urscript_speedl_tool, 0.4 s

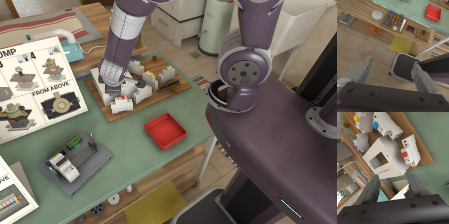R -172 533 593, -20 79 58, 0 59 -80, 62. L 197 459 -80, -43 77 47, 68 -6 73, 94. Base. Camera 1489, 4 75 66, 100 -5 0

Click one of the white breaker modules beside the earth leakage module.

speedl(in_tool([0.205, -0.174, 0.085, -0.29, 0.51, 0.86]), a=5) # right
rq_move(86) # right
speedl(in_tool([0.000, 0.001, 0.000, 0.00, 0.00, 0.00]), a=5) # left
rq_move(0) # left
set_base([0.000, 0.000, 0.000])
